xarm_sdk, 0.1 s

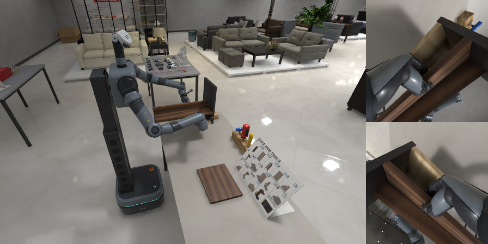R 559 -98 999, -2 96 28, 10 28 -95, 14, tips 17 34 123, 25 65 125, 6 63 125, -14 59 120. L 559 77 996, -7 -96 28, -7 28 96, 13, tips 16 -33 122, 25 -63 125, 6 -62 124, -14 -58 120. Base. Camera 127 -1332 1799, 21 80 -56, 96 -26 -1
right.set_servo_cartesian([559.5, -98.5, 998.6, -73.5, -5.8, -0.6])
right.set_gripper_position(120)
right.move_thumb(16.7, 33.9, 122.5)
right.move_index(25.1, 64.6, 124.7)
right.move_middle(5.6, 63.3, 124.7)
right.move_ring(-13.6, 58.7, 119.6)
left.set_servo_cartesian([559.1, 76.6, 995.8, 73.8, -4.7, -2.6])
left.set_gripper_position(116)
left.move_thumb(16.1, -33.0, 122.5)
left.move_index(24.9, -63.1, 125.3)
left.move_middle(5.6, -62.1, 124.4)
left.move_ring(-13.6, -58.3, 120.0)
base.move(0.0, 0.0, 0.0)

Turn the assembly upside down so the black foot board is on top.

right.set_servo_cartesian([556.2, -101.2, 1015.1, -71.7, -15.7, -2.2])
right.set_gripper_position(3)
right.move_thumb(16.7, 74.2, 100.4)
right.move_index(22.6, 33.3, 109.9)
right.move_middle(5.6, 47.8, 117.7)
right.move_ring(-12.9, 50.4, 117.0)
left.set_servo_cartesian([554.9, 73.8, 1012.9, 71.9, -14.8, -2.0])
left.set_gripper_position(0)
left.move_thumb(17.9, -74.9, 98.7)
left.move_index(21.9, -30.5, 109.2)
left.move_middle(5.6, -47.2, 118.4)
left.move_ring(-13.2, -51.0, 118.1)
